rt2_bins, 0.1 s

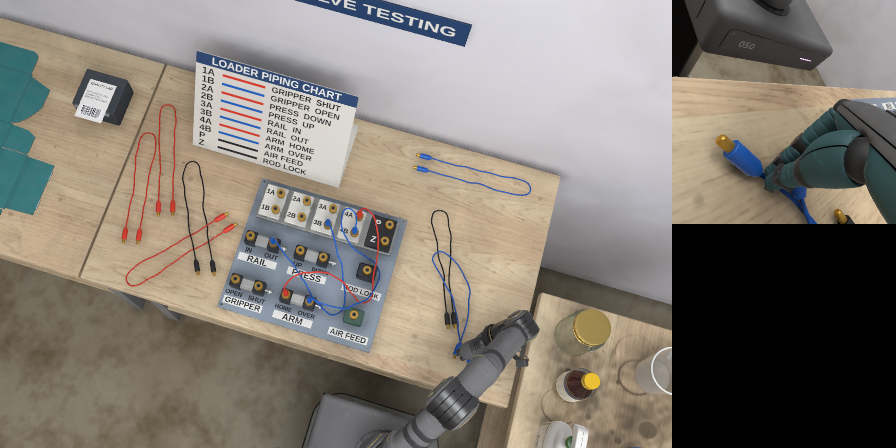R 367 -132 6, -1 0 -100, -54 84 0, 0, tips 10 36 105, 14 42 105, 5 38 53. Base. Camera 30 143 1957, 28 7 -96, 29 -96 2

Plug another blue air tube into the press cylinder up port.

0 128 128 128 128 128 128 253 128 128 128 128 128 128 128 128 128 128 128 128
